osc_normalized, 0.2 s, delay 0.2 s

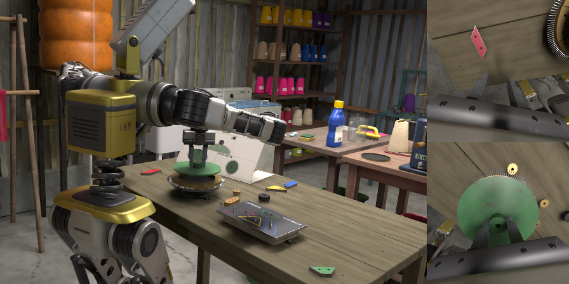R 338 -79 118, 0 0 -100, 65 -76 0, 34. L 341 180 132, 0 0 -100, -68 -73 0, 42. Base. Camera -916 -807 534, 86 46 -22, 48 -87 6

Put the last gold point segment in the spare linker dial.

[-0.001, 0.001, -0.045, 0.000, 0.000, 0.000, 0.57, 0.000, 0.000, 0.000, 0.000, 0.000, 0.000, 0.24, 0.000, 0.000, 0.000]
